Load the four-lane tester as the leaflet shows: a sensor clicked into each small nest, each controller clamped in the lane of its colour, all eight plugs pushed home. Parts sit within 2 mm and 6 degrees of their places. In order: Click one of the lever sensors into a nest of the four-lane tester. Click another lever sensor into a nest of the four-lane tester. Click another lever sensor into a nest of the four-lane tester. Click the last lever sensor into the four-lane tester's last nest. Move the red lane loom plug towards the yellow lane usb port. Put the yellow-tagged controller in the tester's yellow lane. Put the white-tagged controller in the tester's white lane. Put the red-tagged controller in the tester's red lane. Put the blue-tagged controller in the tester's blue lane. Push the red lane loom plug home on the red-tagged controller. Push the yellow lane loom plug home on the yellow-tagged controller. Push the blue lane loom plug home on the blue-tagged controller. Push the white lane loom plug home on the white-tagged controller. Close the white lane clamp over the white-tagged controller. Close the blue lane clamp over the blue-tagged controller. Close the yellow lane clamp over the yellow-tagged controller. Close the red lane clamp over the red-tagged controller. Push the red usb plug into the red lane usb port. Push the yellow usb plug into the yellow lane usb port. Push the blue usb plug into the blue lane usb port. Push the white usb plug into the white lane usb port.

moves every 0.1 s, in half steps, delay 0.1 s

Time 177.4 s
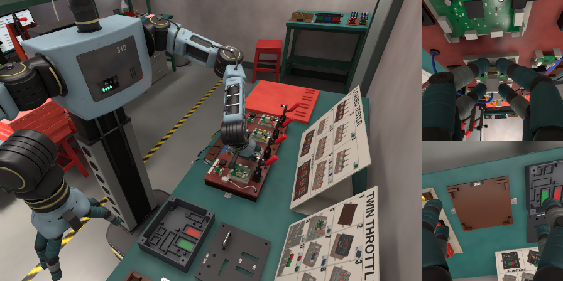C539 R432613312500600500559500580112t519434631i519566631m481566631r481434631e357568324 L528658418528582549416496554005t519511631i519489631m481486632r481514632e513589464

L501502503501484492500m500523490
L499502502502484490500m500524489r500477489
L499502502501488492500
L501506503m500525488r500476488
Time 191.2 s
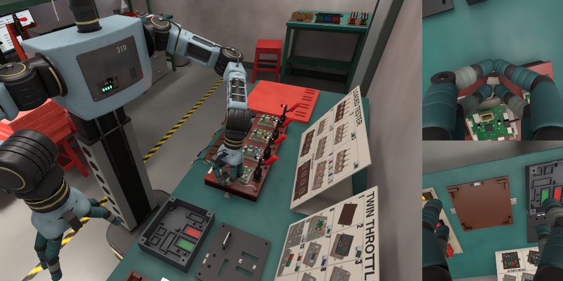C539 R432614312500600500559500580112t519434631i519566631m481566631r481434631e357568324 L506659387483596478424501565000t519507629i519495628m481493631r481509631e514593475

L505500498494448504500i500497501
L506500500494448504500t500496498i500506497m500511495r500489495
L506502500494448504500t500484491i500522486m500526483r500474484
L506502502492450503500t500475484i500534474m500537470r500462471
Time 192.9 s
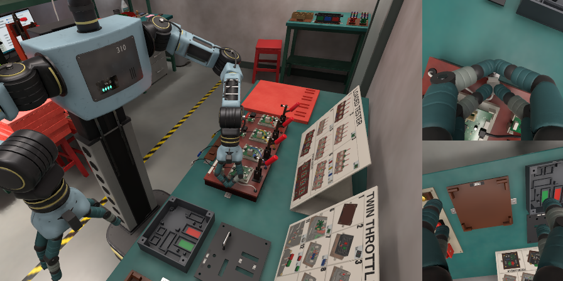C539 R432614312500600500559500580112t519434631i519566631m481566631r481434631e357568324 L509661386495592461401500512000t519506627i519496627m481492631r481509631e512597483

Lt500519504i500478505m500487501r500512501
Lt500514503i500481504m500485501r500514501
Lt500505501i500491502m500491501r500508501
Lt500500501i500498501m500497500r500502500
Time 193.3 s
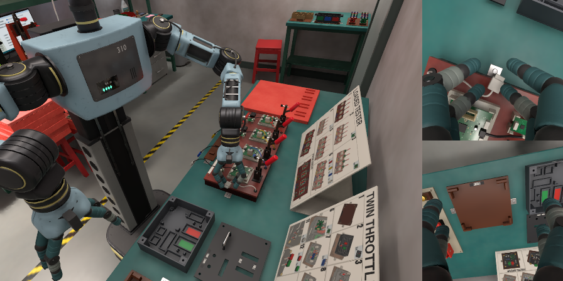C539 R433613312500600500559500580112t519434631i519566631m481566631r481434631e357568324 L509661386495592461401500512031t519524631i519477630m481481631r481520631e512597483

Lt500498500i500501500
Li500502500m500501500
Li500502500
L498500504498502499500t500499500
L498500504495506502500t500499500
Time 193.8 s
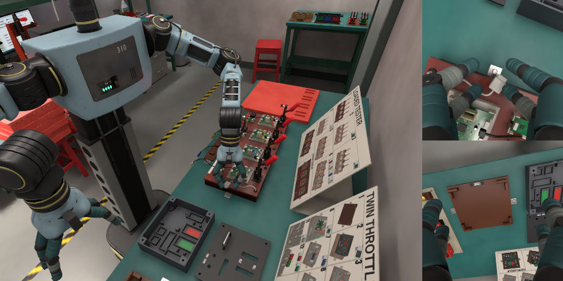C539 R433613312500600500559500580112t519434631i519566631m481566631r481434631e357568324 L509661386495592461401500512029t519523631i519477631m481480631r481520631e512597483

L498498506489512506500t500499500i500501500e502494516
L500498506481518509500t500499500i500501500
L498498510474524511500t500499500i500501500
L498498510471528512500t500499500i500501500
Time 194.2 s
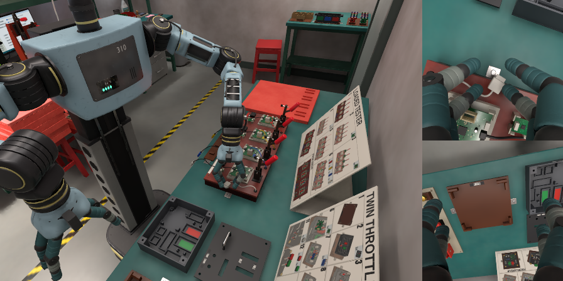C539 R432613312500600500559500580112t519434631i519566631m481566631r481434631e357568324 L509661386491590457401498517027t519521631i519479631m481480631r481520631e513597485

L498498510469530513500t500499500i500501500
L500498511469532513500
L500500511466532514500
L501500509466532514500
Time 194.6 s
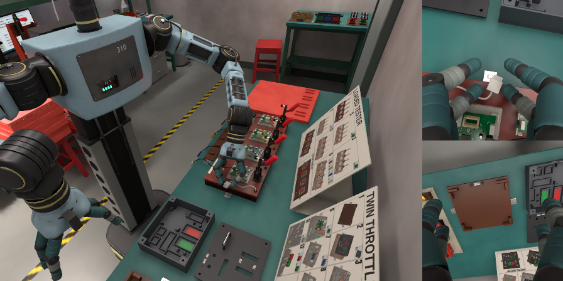C539 R433613312500600500559500580112t519434631i519566631m481566631r481434631e357568324 L508660387475580445407495535024t519520631i519480631m481480631r481520631e511599492

L501500509466530514500
L501502509466530514500
L501502509467530512500
L499502508469530513500
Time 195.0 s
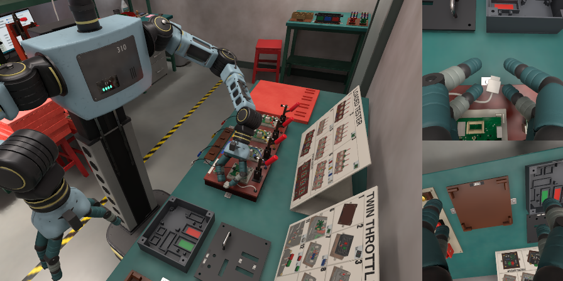C539 R433613312500600500559500580112t519434631i519566631m481566631r481434631e357568324 L508660388461568438413496550024t519520631i519480631m481480631r481520631e509602493

L498504506472526510500
L498508506479520509500
L498512504487512505500
L498510504492506503500
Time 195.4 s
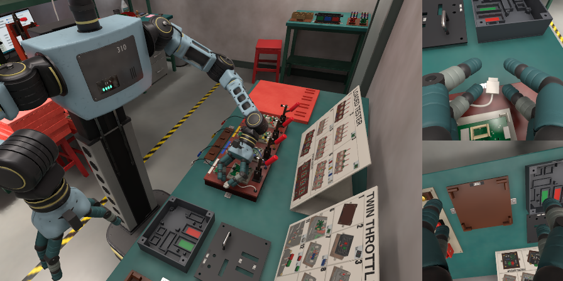C539 R433613312500600500559500580112t519434631i519566631m481566631r481434631e357568324 L508661389448556435422499562024t519520631i519480631m481480631r481520631e506607491

hold
hold
hold
hold
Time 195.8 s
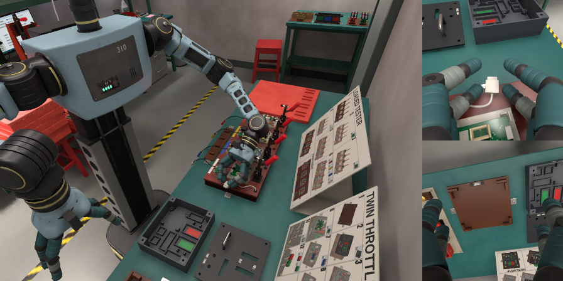C539 R433613312500600500559500580112t519434631i519566631m481566631r481434631e357568324 L507662389445553435423500564024t519520631i519480631m481480631r481520631e505608490

Lt500495500i500504500m500505500r500495500
hold
Lt500495500i500504500
Lt500495500i500504500m500505500r500495500
Lt500495500i500504500m500505500r500495500
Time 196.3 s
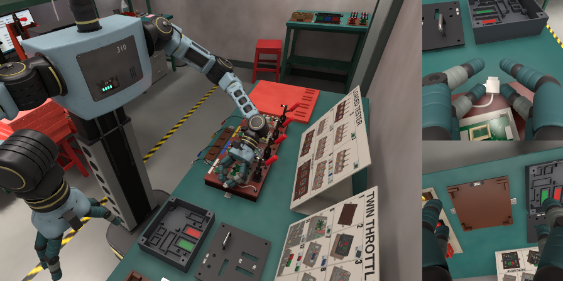C539 R433613312500600500559500580112t519434631i519566631m481566631r481434631e357568324 L507662389445553435423500564014t519514631i519484631m481484631r481516631e505608490

Lt500495500i500504500m500499500r500499500
Lt500495500i500504500m500499499r500500499
Lt500495500i500504500m500499499r500500499
Lt500495500i500504500
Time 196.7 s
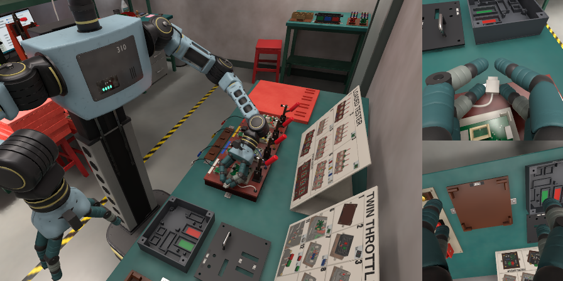C539 R433613312500600500559500580112t519434631i519566631m481566631r481434631e357568324 L507662389445553435423500564004t519509631i519488631m481483631r481516631e505608490

Lt500496500i500504500
Li500504500
Li500505500
Li500502500m500501500r500499500
Lt500492496i500510495m500511496r500489496
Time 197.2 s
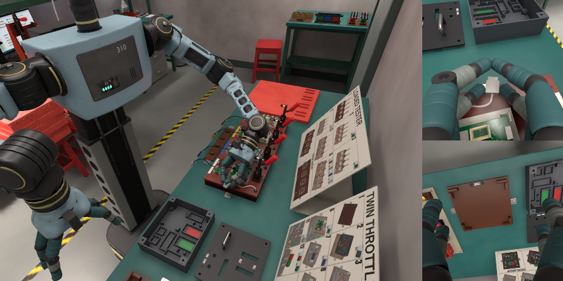C539 R433613312500600500559500580112t519434631i519566631m481566631r481434631e357568324 L507662389445553435423500564000t519505632i519492632m481483631r481516631e505608490

Lt500496498i500504497m500505498r500495498
Lt500496499i500505498r500495499
Lt500496499m500504499
Li500505498
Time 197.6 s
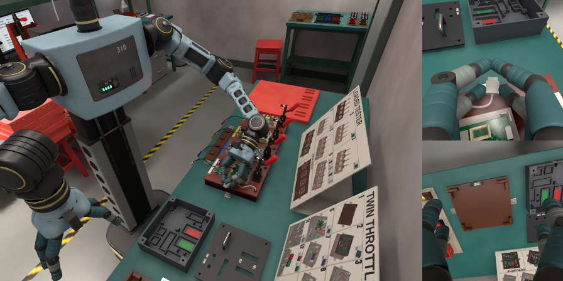C539 R433613312500600500559500580112t519434631i519566631m481566631r481434631e357568324 L507662389445553435423500564000t519504631i519492631m481484630r481515631e505608490

hold
L499496502501500498500t500497499
L499480502503500497500t500501499i500502498m500505499
L500468500509500493500t500505500i500499500m500505500r500496500
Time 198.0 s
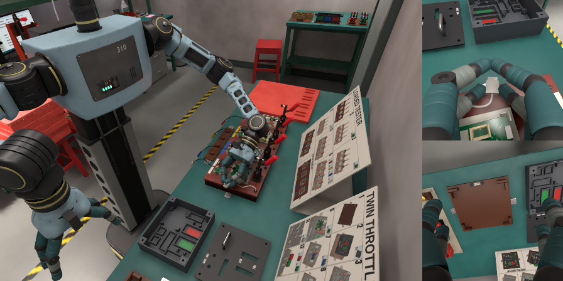C539 R433613312500600500559500580112t519434631i519566631m481566631r481434631e357568324 L507662389445553435423500564000t519504631i519491631m481484631r481515631e505608490

L502462501518498488500t500507500i500497500
L502468501529496482500t500506500m500505500
L504474502535494478500t500503500i500498500m500506499r500494499e532450491
L503482499538494475500m500507499r500493499
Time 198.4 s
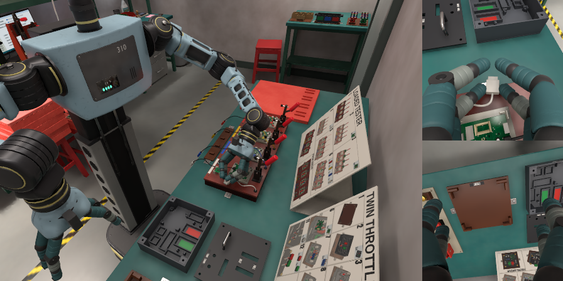C539 R433613312500600500559500580112t519434631i519566631m481566631r481434631e357568324 L508657389452566442422498563006t519511631i519489631m481485632r481516632e509602491

L504486500540494471500r500492498
L504490500540494471500m500508498
L504492502542494472500m500509497r500491497
L506494502542494472500r500490497
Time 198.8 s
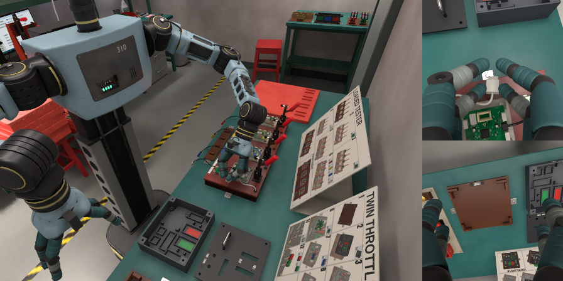C539 R433613312500600500559500580112t519434631i519566631m481566631r481434631e357568324 L509656389463581455420497560006t519511631i519489631m481485633r481515633e513597488

L506494500542494472500m500510496r500490496
L506496500541494469500m500511496r500489496
L506496500543494470500
L506496502543494470500m500512495r500488495
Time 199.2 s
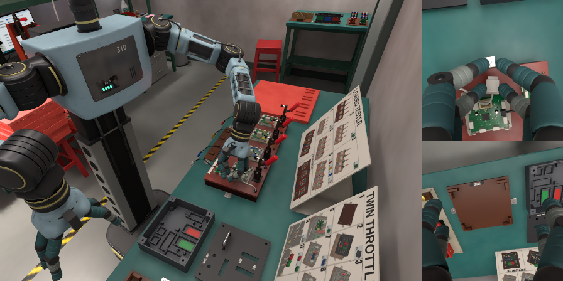C539 R433613312500600500559500580112t519434631i519566631m481566631r481434631e357568324 L510655389478594474418496557006t519511631i519489631m481485633r481515633e515592480

L506496502542492472500m500513495r500487495
L507498503540494471500r500487494e493474422
L507498503540494471500m500514494r500486494
L507498503543494470500r500485494
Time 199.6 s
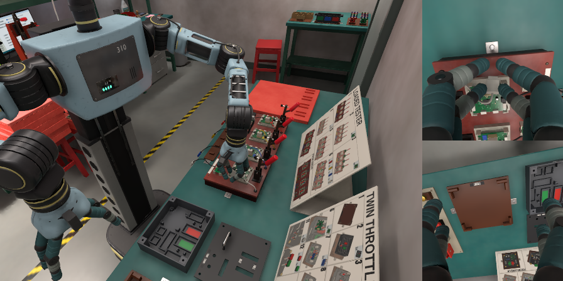C539 R433613312500600500559500580112t519434631i519566631m481566631r481434631e357568324 L512656390493600496415496553006t519511631i519489631m481485632r481515632e515588469

L507500505543494470500m500515494r500485494
L507500505543494470500m500515493r500484493
L507500505540494471500m500516493
L507502505540494471500m500517493r500483493
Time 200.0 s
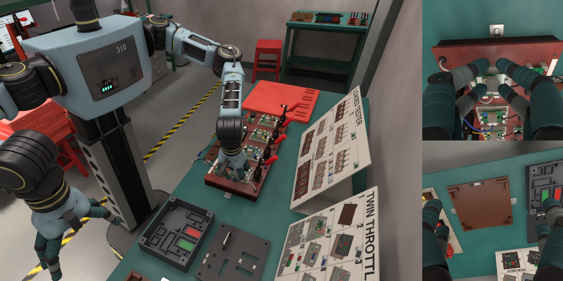C539 R432614312500600500559500580112t519434631i519566631m481566631r481434631e357568324 L514656391511597522413499549006t519511631i519489631m481486632r481514632e510585454

L508504507539494473500m500517493
L506506507537494474500m500518492r500482492
L504512506530496480500r500481492
L502516505521498485500m500519492
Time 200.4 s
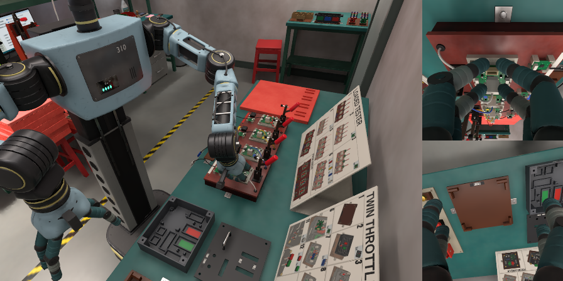C539 R432614312500600500559500580112t519434631i519566631m481566631r481434631e357568324 L515657392523588542411501546006t519511631i519489631m481486632r481514632e503586443

L502514505m500520491r500480491
hold
Lm500521491r500479491
Lm500521490r500479490
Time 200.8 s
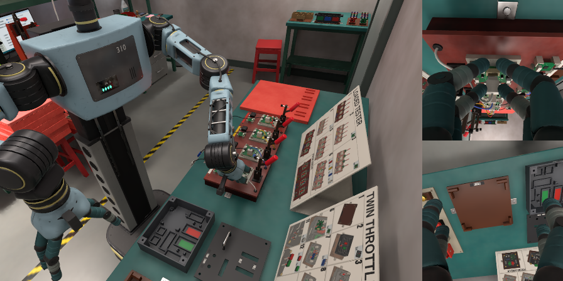C539 R432614312500600500559500580112t519434631i519566631m481566631r481434631e357568324 L516658392525585546411502545006t519511631i519489631m481486632r481514632e500587440

Lm500522490r500478490
hold
L498500504498500499500m500523489r500477489
L498504504
L498508504497498497500m500524489r500476489
L500512504m500524488r500476488
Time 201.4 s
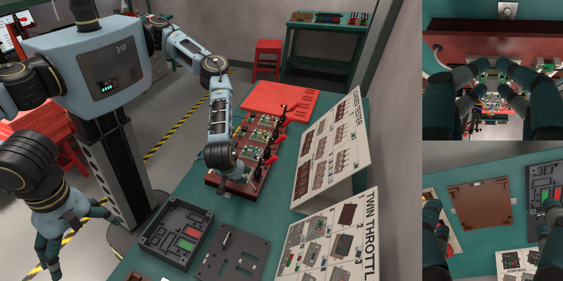C539 R432613312500600500559500580112t519434631i519566631m481566631r481434631e357568324 L516659392526585546411503545006t519511631i519489631m481486632r481514632e500587440

L500512504m500525488r500475488
L500512504500500500500
L500514506m500526487r500474487
L501516507
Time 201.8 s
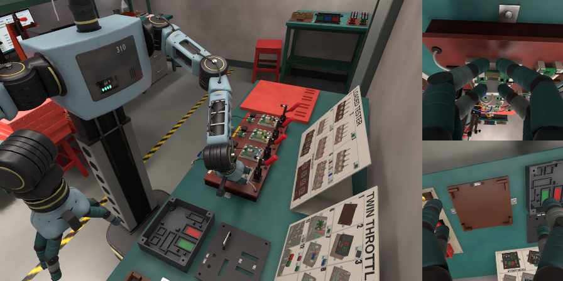C539 R432613312500600500559500580112t519434631i519566631m481566631r481434631e357568324 L515660392527585546411504545006t519511631i519489631m481486632r481514632e499588440

L501516507m500527487r500473487
L503516508
L503516508m500527486r500473486
L503514508m500528486r500472486
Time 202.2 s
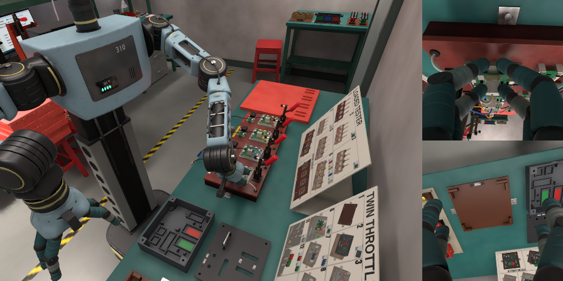C539 R432614312500600500559500580112t519434631i519566631m481566631r481434631e357568324 L516662392527585546411504545006t519511631i519489631m481486632r481514632e499589439

hold
Lm500529485r500471485
hold
Lm500530485
Lm500530484r500470485
Lr500470484
Lt500509500i500491500m500523487r500478487
L500508504t500510500i500490500m500520488r500481488
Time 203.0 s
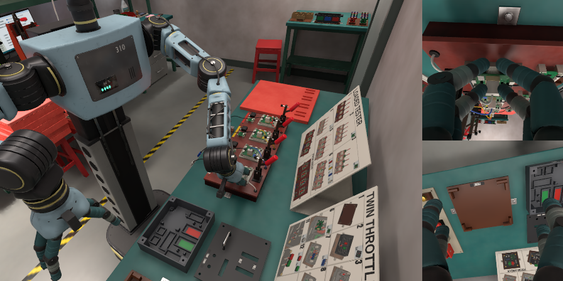C539 R432614312500600500559500580112t519434631i519566631m481566631r481434631e358568324 L516662392527584546411504545006t519511631i519489631m481486632r481514632e498589439

L500504504t500509500i500491500m500518488r500482489
L499502502500500500500m500517489r500483490
Lm500516491r500484491
Lm500514492r500486492
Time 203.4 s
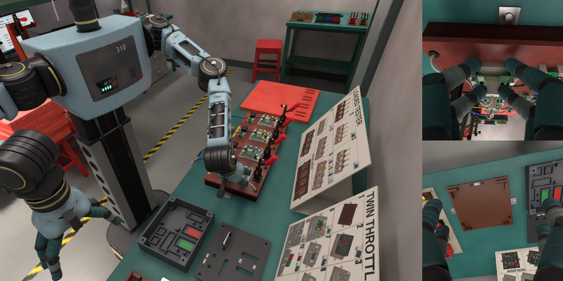C539 R433613312500600500559500580112t519434631i519566631m481566631r481434631e358568324 L516662393527584546411504545026t519521631i519479631m481486629r481514629e498589439

L498500504m500513494r500487494
Lm500512494r500488495
Lm500511495r500489496
Lm500510496r500491497
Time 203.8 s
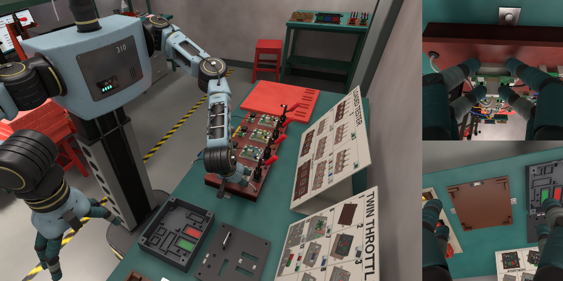C539 R433613312500600500559500580112t519434631i519566631m481566631r481434631e357568324 L516662393527584547411504545027t519522631i519479631m481485628r481514628e498589439

Lm500509497r500492497
Lm500508498r500493498
Lm500506499r500494499
Lm500505499r500495499
Lm500504499r500497500
Lm500503500r500498500
Lm500502500r500499500
Lm500501500r500500501
Lm500500501r500501501
Lm500499501r500502501
Lm500498501r500503501
Lm500498501r500503501
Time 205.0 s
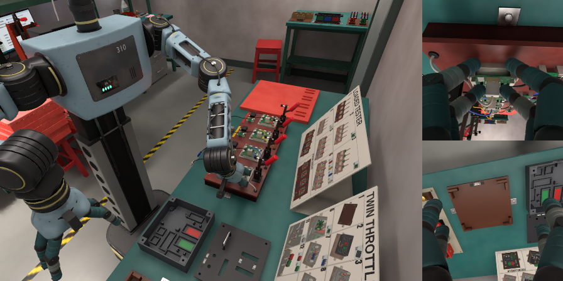C539 R433613312500600500559500580112t519434631i519566631m481566631r481434631e357568324 L516662393527584546411504545027t519522631i519479631m481483630r481517631e498589439

Lm500497500r500504500
Lm500496500r500503500
hold
hold
L499496502
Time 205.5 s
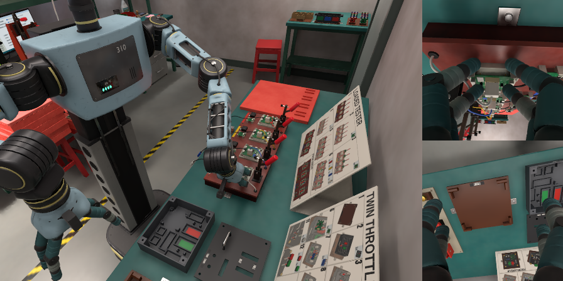C539 R432613312500600500559500580112t519434631i519566631m481566631r481434631e357568324 L516662393527584546411504545027t519522631i519479631m481480631r481521631e498589439

L494480493m500498501
L485464483497504503500
L472454480491512507500e514472502
L461454484486522514500
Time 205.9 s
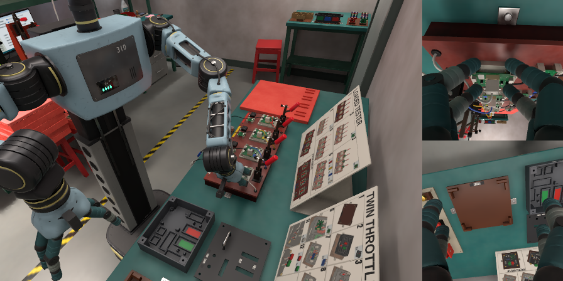C539 R433613312500600500559500580112t519434631i519566631m481566631r481434631e357568324 L514659391527585545411503546027t519522631i519479631m481478631r481521631e499587439

L455460493482532518500
L457466500481538520500
L465470505483542521500
L477470508485546520500
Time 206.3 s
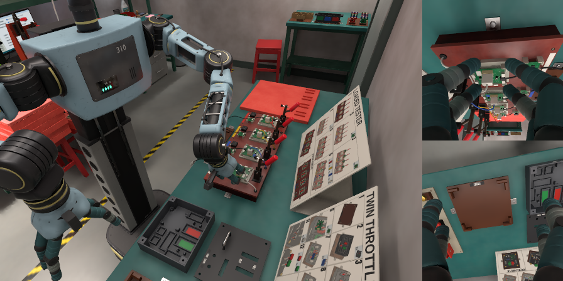C539 R432613312500600500559500580112t519434631i519566631m481566631r481434631e357568324 L508653389526591532420501560027t519522631i519479631m481478631r481521631e506583445

L490470513491548518500
L501470518492548514500
L511470522495550513500
L516470524497550512500
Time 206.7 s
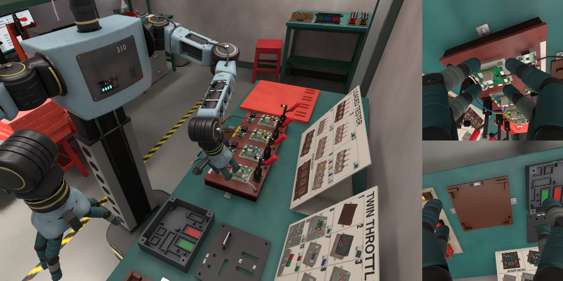C539 R432614312500600500559500580112t519434631i519566631m481566631r481434631e357568324 L506648390524595520439499579027t519522631i519479631m481478631r481521631e511580453

L520472525498550510500e525474545
L522472526498550510500
L524472525498550510500
L524470525498550510500
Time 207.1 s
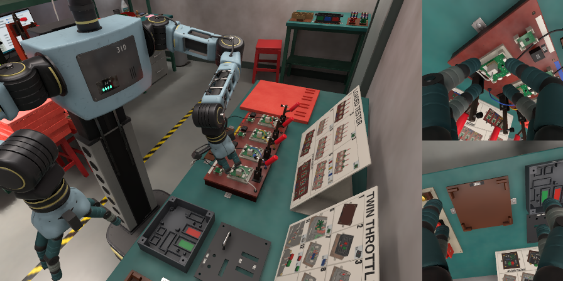C539 R433613312500600500559500580112t519434631i519566631m481566631r481434631e357568324 L509644393523597512463498593027t519522631i519479631m481478631r481521631e515576461

L526470526498550510500
L526470526498550510500
L526472526498550510500
L526472526498550510500
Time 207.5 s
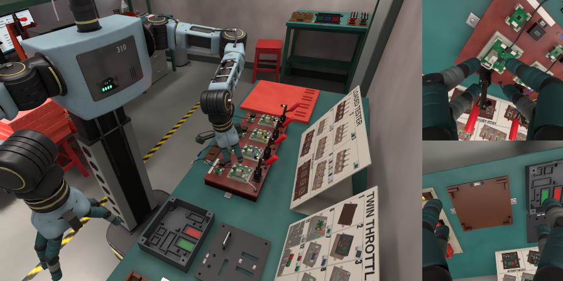C539 R433614312500600500559500580112t519434631i519566631m481566631r481434631e357568324 L513639397520598504491498600027t519522631i519479631m481478631r481521631e518574470

L528472527498550510500
L526472526497548507500
L523476522497540507500
L517482516498530506500
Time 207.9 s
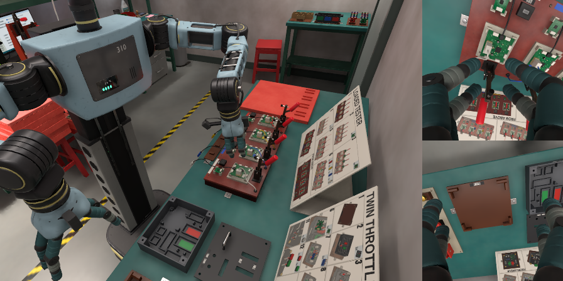C539 R433613312500600500559500580112t519434631i519566631m481566631r481434631e357568324 L518635400516599498518499598027t519522631i519479631m481478631r481521631e519572478

L511488511500518504500
hold
L503496503500504500500
L499498502
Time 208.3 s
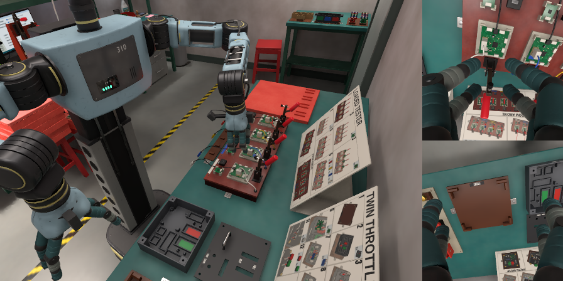C539 R433613312500600500559500580112t519434631i519566631m481566631r481434631e357568324 L519633402513599496528500596027t519522631i519479631m481478631r481521631e519571480

hold
hold
L517492496500504496500t500494500i500505500m500506500r500495500e500488494
L538484487497510492500
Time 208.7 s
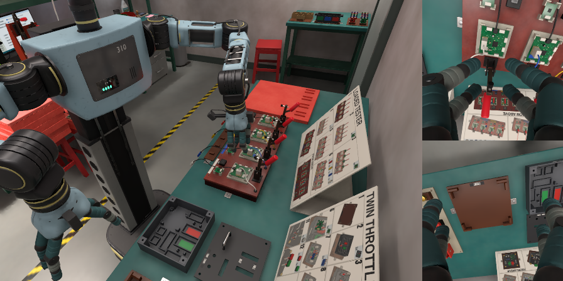C539 R433613312500600500559500580112t519434631i519566631m481566631r481434631e357568324 L519633402513599496529500596027t519522631i519479631m481478631r481521631e519571480

L564470475495516485500t500494500i500505500m500506500r500495500
L585462466492520482500t500494500i500505500m500506500r500495500
L601458459490522477500t500494500i500505500m500506500r500495500
L610462454489520474500t500495500i500505500m500506500r500495500
